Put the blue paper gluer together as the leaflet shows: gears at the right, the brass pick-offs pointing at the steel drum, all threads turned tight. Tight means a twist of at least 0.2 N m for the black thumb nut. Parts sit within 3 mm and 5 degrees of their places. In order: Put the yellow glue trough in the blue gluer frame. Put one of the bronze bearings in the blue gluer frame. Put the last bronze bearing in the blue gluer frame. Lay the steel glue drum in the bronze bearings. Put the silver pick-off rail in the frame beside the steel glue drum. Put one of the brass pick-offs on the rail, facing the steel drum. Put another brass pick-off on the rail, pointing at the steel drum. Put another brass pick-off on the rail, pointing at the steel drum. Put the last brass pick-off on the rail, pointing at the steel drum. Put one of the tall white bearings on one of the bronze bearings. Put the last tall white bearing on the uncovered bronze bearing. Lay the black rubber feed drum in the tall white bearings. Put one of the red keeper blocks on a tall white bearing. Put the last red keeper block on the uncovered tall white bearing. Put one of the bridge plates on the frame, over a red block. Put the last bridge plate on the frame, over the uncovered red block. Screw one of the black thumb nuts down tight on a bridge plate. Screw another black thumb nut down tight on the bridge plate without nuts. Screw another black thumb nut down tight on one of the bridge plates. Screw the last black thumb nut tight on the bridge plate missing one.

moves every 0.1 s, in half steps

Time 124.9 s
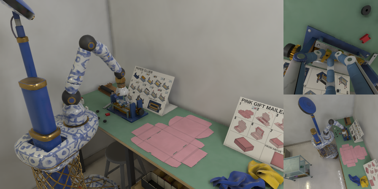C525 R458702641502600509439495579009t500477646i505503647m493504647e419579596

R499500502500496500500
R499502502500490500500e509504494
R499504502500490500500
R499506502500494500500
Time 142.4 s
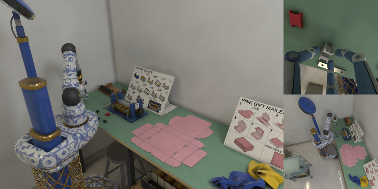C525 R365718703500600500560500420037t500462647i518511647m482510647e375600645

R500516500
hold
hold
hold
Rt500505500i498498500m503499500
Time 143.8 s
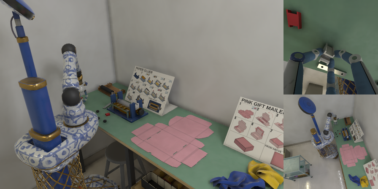C525 R365720703500600500560500420024t500471647i513508648m487508648e375601646

Rt500505498i498497500m502497500
Rm502496499
R503498500i498496500m503495499
R507490497
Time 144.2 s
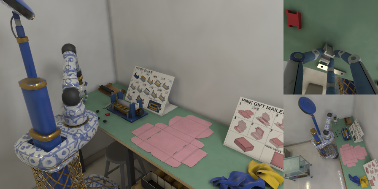C525 R366720703500600500560500420023t500472647i513508649m488507649e375600646

R516478494500498500500
R540460489e534470477
R567446482500498500500
R593438473499496502500
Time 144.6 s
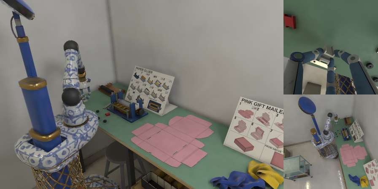C525 R376711700500600501562500421023t500471647i513507649m488507649e381595641

R607438468
R612440467500496500500
R614438468500496500500
R614438468497496500500
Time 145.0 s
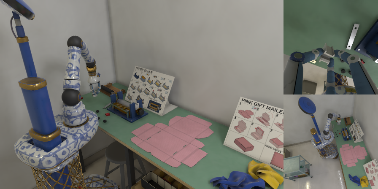C525 R397699693500600501564501423023t500471647i513507649m488507649e392586630

R614438468498496499500
R613438470498496499500
R614440468498496499500
R614450468500496500500
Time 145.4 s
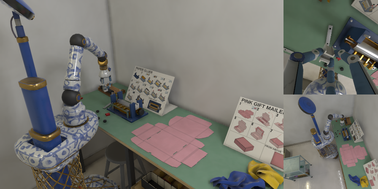C525 R425685685500600501566501425023t500471647i513507649m488507649e399581621

R608464469500496500500
R591488477498496499500
R567514482
R537526490
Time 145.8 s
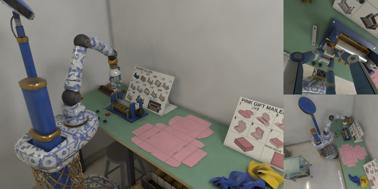C525 R442684680500600500568500427023t500471647i513507649m488507649e405582619

R515524496
R503514500
hold
hold
hold
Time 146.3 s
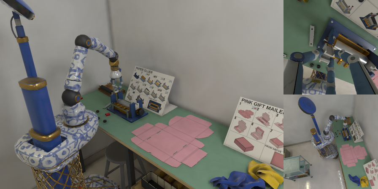C525 R443686680500600500568500427023t500471647i513507649m488507649e407583620

R499502502496498492500
R498506503493498485500
R496512502495500489500
R497516500
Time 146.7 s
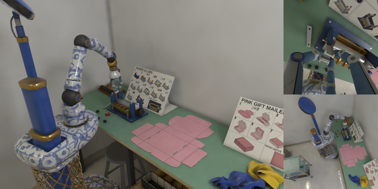C525 R443688681507600497568493427023t500471647i513507649m488507649e405583622

R501522498
R500526500
R500528500
R500532500
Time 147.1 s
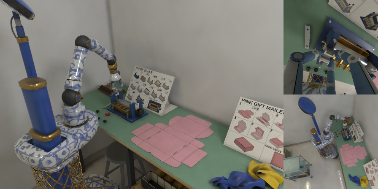C525 R443693680507600497568493427023t500471647i513507649m488507649e406585625

R500534500
R498534499
R498530499
R500524500
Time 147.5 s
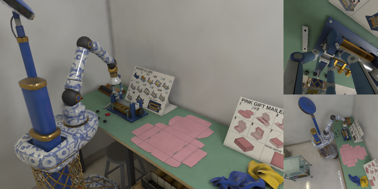C525 R443701681507600497568493427023t500471647i513507649m488507649e407587628

R501514498
hold
hold
hold
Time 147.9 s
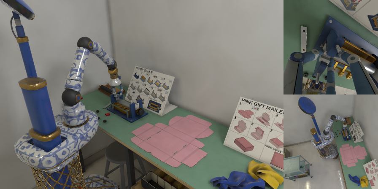C525 R443702680507600497568493427023t500471647i513507649m488507649e408588629

R500500500t500501500i497498499m502498499
R500502500t500501500i499499500m501499500
Rt500499500i501500500m499500500
Ri502501500m499501500
Rt500498500i503501500m498501500
